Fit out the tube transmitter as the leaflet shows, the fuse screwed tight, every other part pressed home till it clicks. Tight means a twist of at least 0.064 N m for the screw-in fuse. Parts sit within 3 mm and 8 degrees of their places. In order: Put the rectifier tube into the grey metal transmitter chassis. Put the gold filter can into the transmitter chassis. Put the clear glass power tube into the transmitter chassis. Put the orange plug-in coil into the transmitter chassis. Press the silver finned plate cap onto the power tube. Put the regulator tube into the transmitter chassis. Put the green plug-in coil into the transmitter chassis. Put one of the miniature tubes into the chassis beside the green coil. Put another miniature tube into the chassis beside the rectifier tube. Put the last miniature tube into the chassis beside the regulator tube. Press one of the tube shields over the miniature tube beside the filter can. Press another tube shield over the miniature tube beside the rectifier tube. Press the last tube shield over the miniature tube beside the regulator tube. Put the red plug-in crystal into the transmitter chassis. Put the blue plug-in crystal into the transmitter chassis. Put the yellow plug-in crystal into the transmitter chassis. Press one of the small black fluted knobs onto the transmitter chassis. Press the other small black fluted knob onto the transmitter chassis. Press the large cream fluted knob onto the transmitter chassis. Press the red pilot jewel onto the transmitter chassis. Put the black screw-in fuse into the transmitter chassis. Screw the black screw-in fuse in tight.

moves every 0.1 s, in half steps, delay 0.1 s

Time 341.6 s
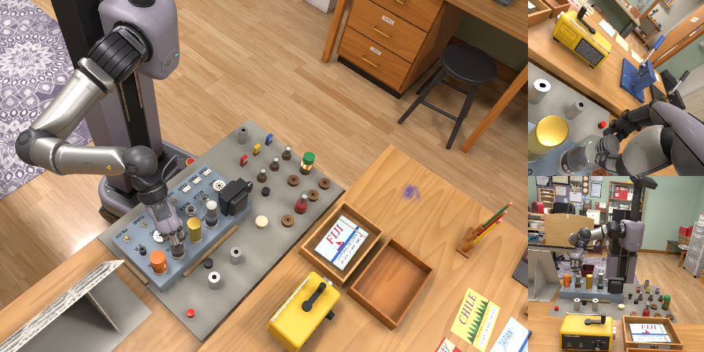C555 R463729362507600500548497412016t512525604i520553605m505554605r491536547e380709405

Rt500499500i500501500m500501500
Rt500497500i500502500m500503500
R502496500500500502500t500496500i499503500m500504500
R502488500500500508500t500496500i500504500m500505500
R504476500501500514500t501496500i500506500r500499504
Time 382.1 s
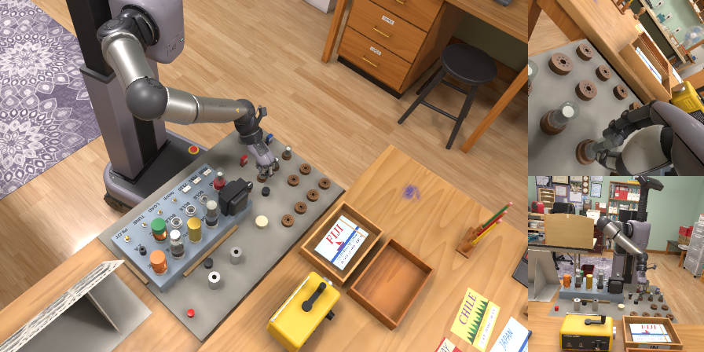C555 R518755432500600501569500428013t513527604i520552606m505552605r491534553e446672415

R500460502r500500498
R500474504
Rm500488494r500500498
hold
hold
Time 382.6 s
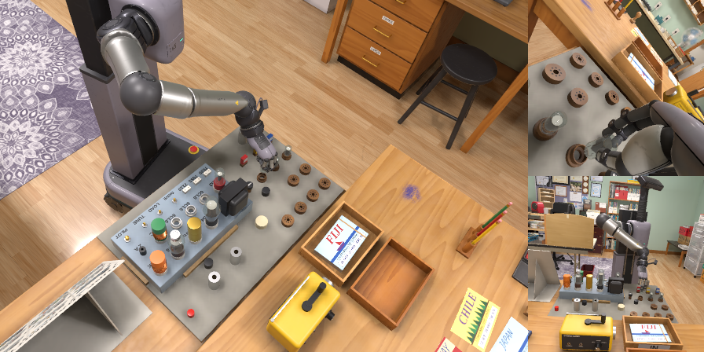C555 R518749432500600500569500428012t513527604i521552606m504551605r491534550e443669415

R498474500t502523490i497485494r500501498
R494446496
R483408487e446472490
R467384475
R444380456498500498500r500501499
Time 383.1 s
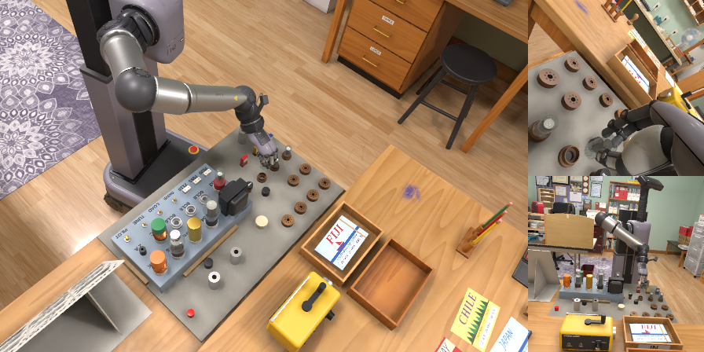C555 R517739431500600500569500428012t513527604i522551605m504551605r491535548e436665414

R423390439
R405416424
R394438415
R386462407500498500500
R382478405500498498500
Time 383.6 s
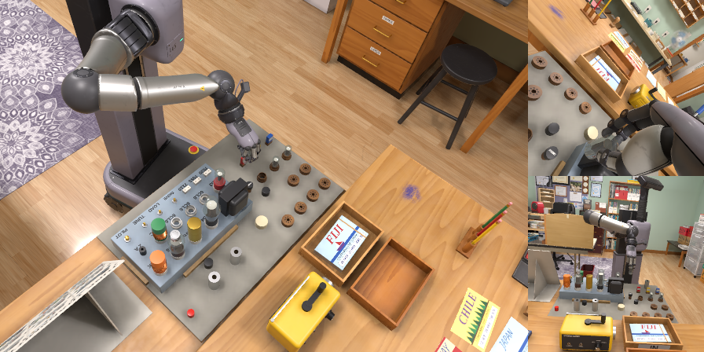C555 R501720418501600499569499428012t513527604i522551605m504551605r491536547e412668411

R380494403
R381508401498500500500e394656543
R382526403e414638556
R386544405498502500500e425620565
R396568415e437602569
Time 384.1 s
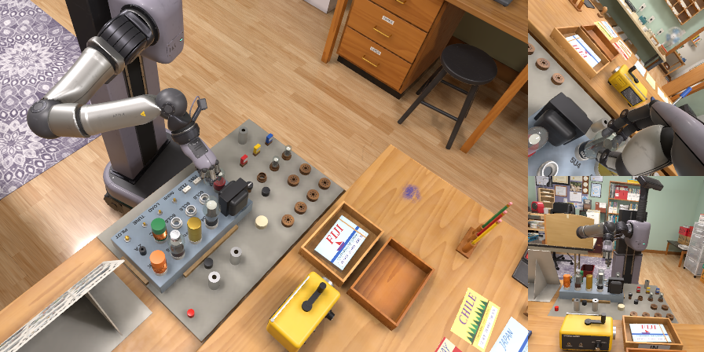C555 R477719397503600499570497429012t513527604i522551605m504551605r491536547e386698417

R415590430e449582566
R442598453
R467592473
R486566491
R496540498498500500500t504524491i496485494
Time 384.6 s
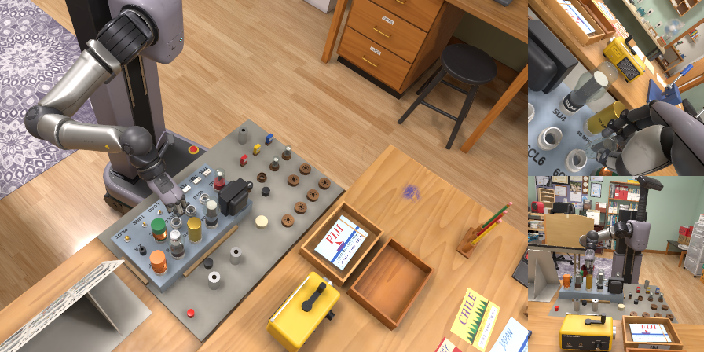C555 R460736383504600499570497428012t513527604i522551605m504551605r491536547e376714429

R500520500
hold
hold
hold
hold
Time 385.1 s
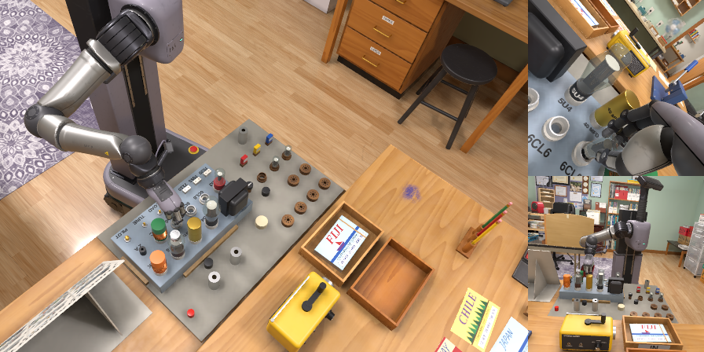C555 R460741383504600498570496428012t513526604i521551605m504551605r491536547e375715431

R502500500502500504500
R504502500504500506500
R504504500
R504508500
R502510502500500502500
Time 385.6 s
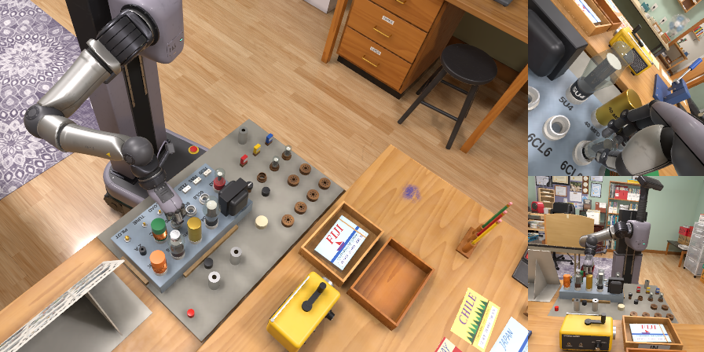C555 R460742383501600500570499428012t513526604i521551605m504551605r491536547e376714429

R500512502
hold
hold
Ri496484493
hold
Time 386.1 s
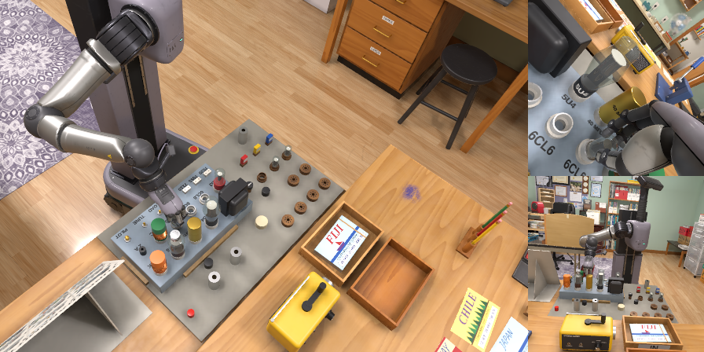C555 R460744383500600500570500428012t513526604i521551605m504551605r491536547e376714429

hold
R502502500
R502504500
R502510502
R502516502
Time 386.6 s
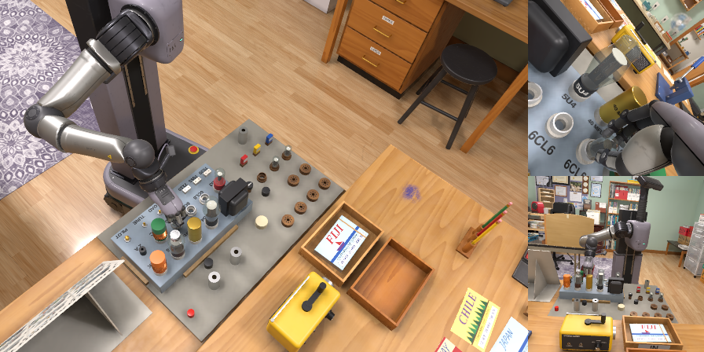C555 R460744383500600500570500428012t513526604i521551605m504551605r491536547e376714429

R500518502
R500522502
R500524500e500512506
R500524500
hold
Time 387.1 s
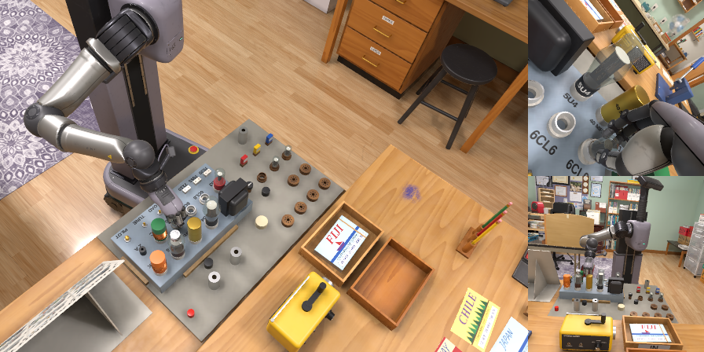C555 R460745383501600499570498428012t513526605i521550605m504550605r491536547e376714430

Rt502525489i497488495
hold
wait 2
R500506500
R500494500
R500490500
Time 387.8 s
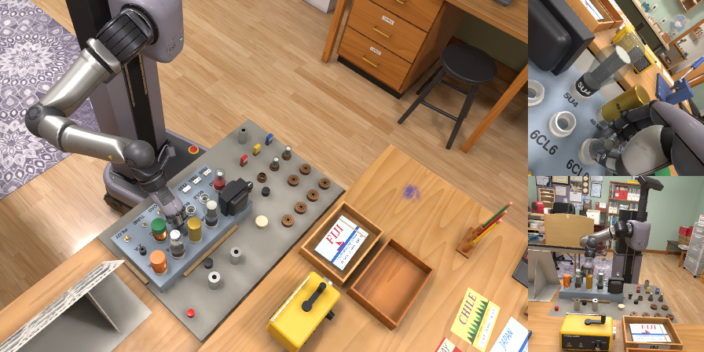C555 R460745383501600500570499428012t513526604i521551605m504550605r491536547e376715430

R500488500
R500488500
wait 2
R502494500t502519493i498490497m500492496
R502500500t500507498i499497499m500497499
Rt500499500i500501500m500501500
